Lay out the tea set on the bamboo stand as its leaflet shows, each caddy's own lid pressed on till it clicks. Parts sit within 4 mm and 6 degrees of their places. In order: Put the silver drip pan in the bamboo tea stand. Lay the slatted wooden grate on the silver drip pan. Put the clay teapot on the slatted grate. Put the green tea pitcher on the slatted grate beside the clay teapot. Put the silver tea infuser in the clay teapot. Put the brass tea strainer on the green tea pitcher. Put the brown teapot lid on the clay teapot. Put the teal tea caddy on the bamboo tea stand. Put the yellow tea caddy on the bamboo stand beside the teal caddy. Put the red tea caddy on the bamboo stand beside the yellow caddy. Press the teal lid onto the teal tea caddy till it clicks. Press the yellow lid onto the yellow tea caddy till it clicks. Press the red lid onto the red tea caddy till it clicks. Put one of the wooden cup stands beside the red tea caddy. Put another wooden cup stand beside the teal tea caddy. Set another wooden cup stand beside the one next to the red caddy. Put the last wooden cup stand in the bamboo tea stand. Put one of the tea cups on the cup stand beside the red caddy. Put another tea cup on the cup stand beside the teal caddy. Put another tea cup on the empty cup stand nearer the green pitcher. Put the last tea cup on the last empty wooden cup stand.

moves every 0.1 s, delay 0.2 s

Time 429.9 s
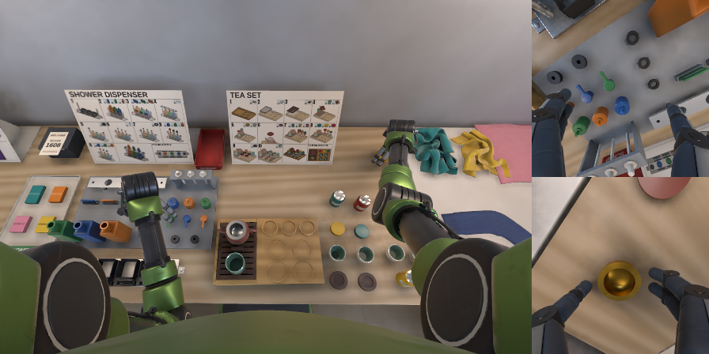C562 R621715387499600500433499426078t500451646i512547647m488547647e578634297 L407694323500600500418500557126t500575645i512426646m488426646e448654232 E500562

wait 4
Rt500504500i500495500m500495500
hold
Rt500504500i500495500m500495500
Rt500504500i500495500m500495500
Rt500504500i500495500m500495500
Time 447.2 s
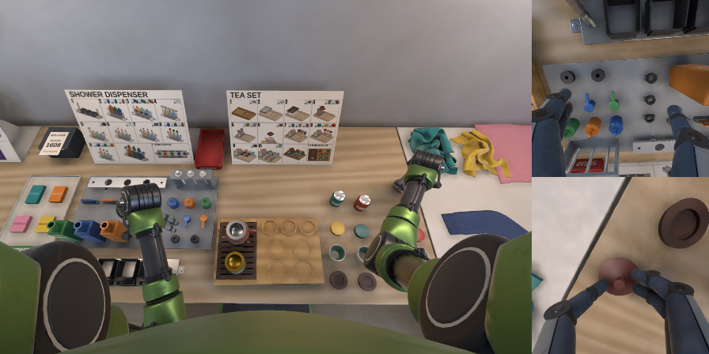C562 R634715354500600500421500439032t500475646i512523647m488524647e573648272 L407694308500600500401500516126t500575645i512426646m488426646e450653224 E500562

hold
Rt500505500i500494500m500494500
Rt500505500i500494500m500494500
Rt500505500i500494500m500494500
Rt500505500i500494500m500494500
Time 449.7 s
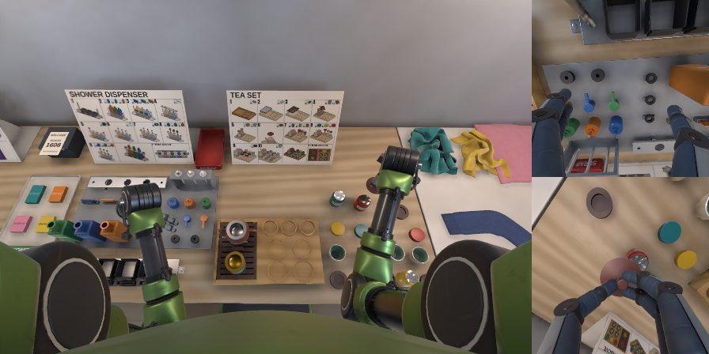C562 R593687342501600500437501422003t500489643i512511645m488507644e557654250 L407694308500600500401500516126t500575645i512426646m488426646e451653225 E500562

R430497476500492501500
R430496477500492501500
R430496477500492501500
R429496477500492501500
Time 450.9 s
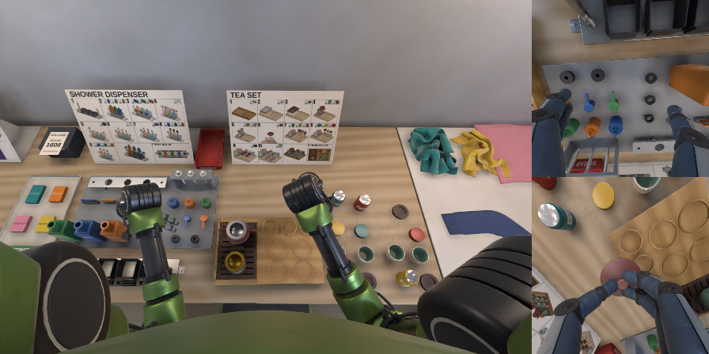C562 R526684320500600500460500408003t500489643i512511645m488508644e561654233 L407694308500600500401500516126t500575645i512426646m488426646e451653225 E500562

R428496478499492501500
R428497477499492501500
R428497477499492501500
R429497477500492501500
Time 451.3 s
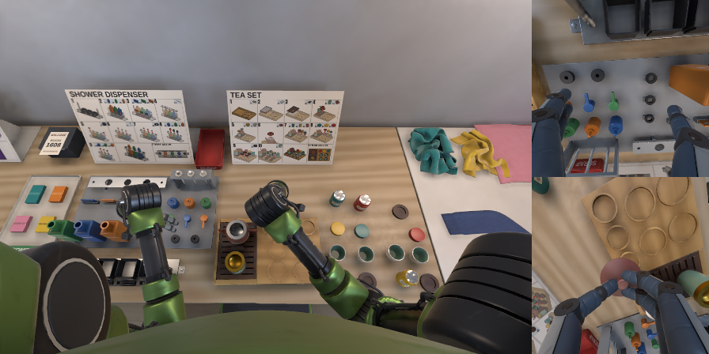C562 R503683313500600500468500405003t500489643i512511645m488508644e559655240 L407694308500600500401500516126t500575645i512426646m488426646e451653225 E500562

R437497479500493501500
R449497483500495500500
R466498488500497500500
R482498494499498501500 L501499499
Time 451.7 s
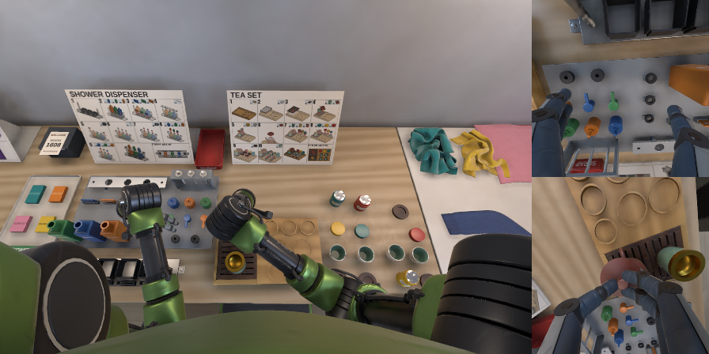C562 R482682306500600500476500403003t500489643i512511645m488508644e549654247 L407694308500600500401500516126t500575645i512426646m488426646e451653225 E500562

R493499497
hold
hold
hold
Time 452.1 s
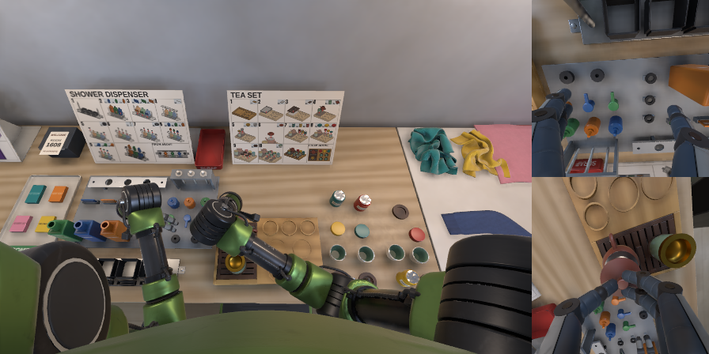C562 R475682304500600500478500402003t500489643i512511645m488508644e544654249 L407694308501600500401501516126t500575645i512426646m488426646e451653225 E500562

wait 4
R502500499
hold
hold
Ri500482491m500489495
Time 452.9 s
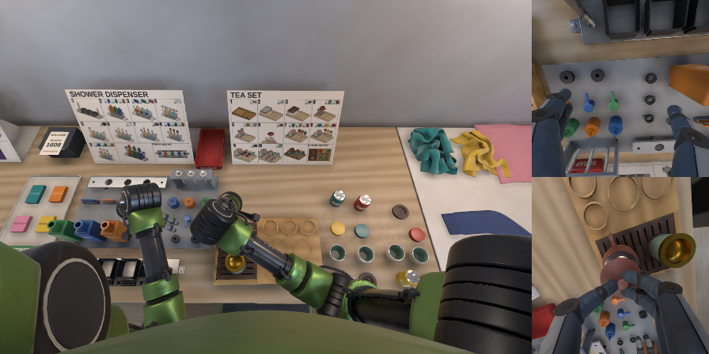C562 R475682304500600499478499402003t500489643i512511645m488508644e544654249 L407694308501600500401501516126t500575645i512426646m488426646e451653225 E500562

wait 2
R501503499
R502507499498500500500
R502514499497500500500
R503518500496500501500
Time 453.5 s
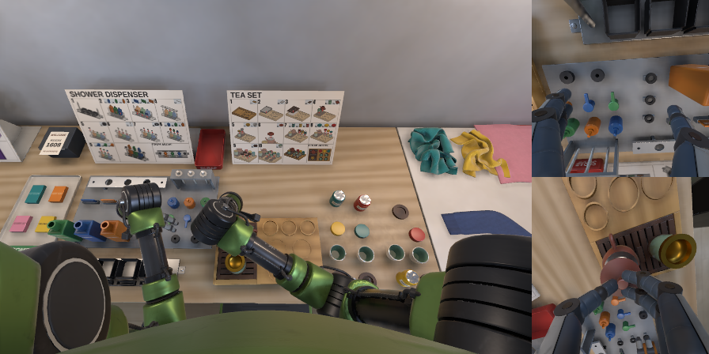C562 R475682304500600499478499402003t500489643i512511645m488508644e544654249 L407694308501600500401501516126t500575645i512426646m488426646e451653225 E500562

R502519500497500501500
R502517499
R501513499
R500509499
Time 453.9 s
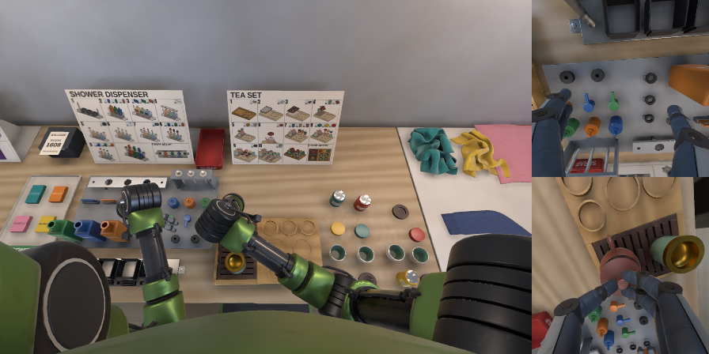C562 R476688305499600495478495403003t500489643i512511645m488508644e545654249 L407694308501600500401501516126t500575645i512426646m488426646e451653225 E500562

hold
Rt500516493
hold
hold
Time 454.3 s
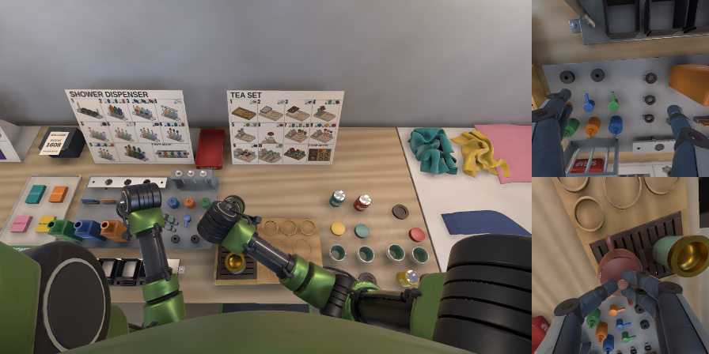C562 R476691305499600495478495403003t500489643i512510645m488508644e546654249 L407694308501600500401501516126t500575645i512426646m488426646e451653225 E500562

Rt500508496i500491496m500495498
Rt500500499i500499500m500500501
Rt500499500i500501500m500502500
Rt500498500i500503500m500503500
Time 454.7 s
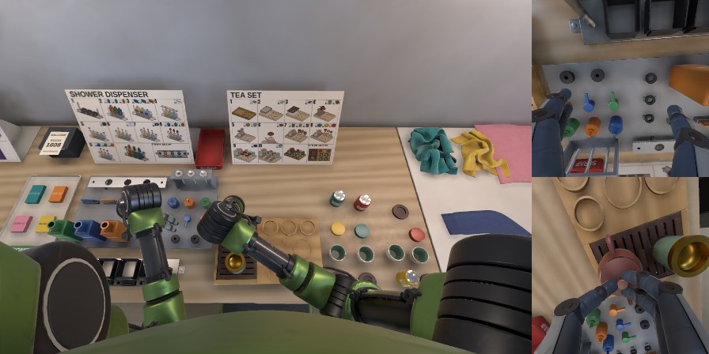C562 R476692305499600495478495403004t500488644i512511645m488508644e546654249 L407694308501600500401501516126t500575645i512426646m488426646e451653225 E500562

Rt500497500i500504500m500504500
Rt500493500i500508500m500510500
Rt500493501i500509500m500513501
Ri500507501m500510502
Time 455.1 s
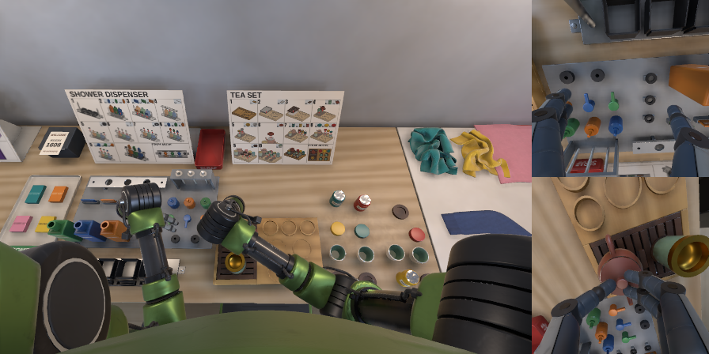C562 R476691305499600495478495403011t500485644i512514646m488511645e546654249 L407694308501600500401501516126t500575645i512426646m488426646e451653225 E500562

Rt500497501
Rt500498501i500501501m500501501
R501497499501500500500t500498501
R501491498504500499500
R507481500506501498500
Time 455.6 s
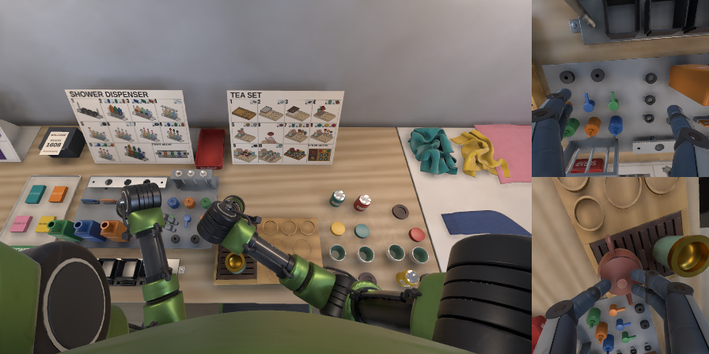C562 R476691305499600495478495403027t500478645i512522646m488522647e546654249 L407694308501600500401501516126t500575645i512426646m488426646e451653225 E500562

R517469504505503499500
R533466511503505499500
R550471517501506500500
R563481521500507500500
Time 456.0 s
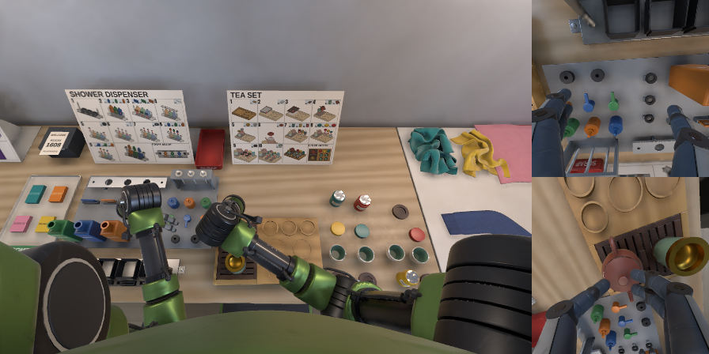C562 R477687305500600500477500403028t500477645i512522647m488522647e547654248 L407694308501600500401501516126t500575645i512426646m488426646e451653225 E500562

R569489524500507500500
R571494525500507499500
R571497525500506499500
R572498525500506499500
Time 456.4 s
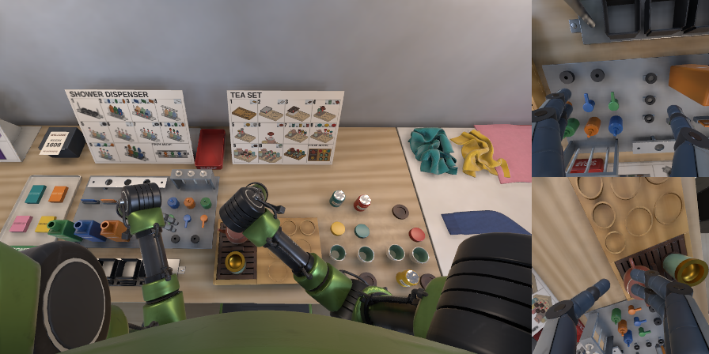C562 R495679312499600500470500404028t500477646i512522647m488522647e553655245 L407694308501600500401501516126t500575645i512426646m488426646e451653225 E500562

R571499525501506499500
R572499525501507499500
R572500525501507499500
R572500525501507500500
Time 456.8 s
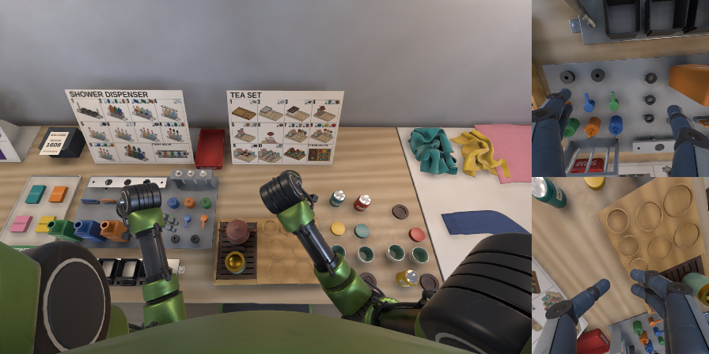C562 R517678320500600500464500407028t500477646i512522647m488522647e558655239 L407694308501600500401501516126t500575645i512426646m488426646e451653225 E500562

R571502525501506500500
R570506525501507499500
R569513525501507499500
R564524523500508499500
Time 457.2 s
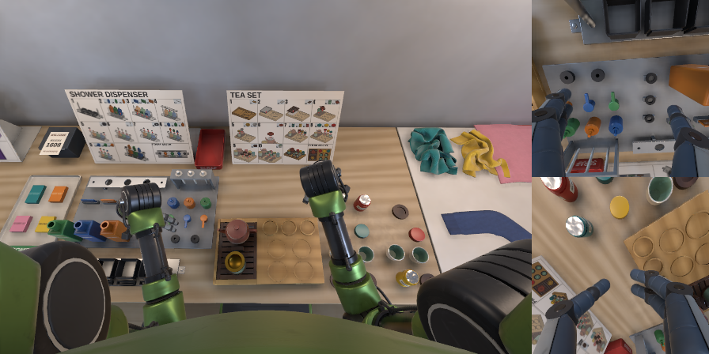C562 R540678328499600500457500410028t500477646i512522647m488522647e558654236 L407694308501600500401501516126t500575645i512426646m488426646e451653225 E500562

R556538520500508499500
R543544515500507499500
R527542509501506499500
R513532504
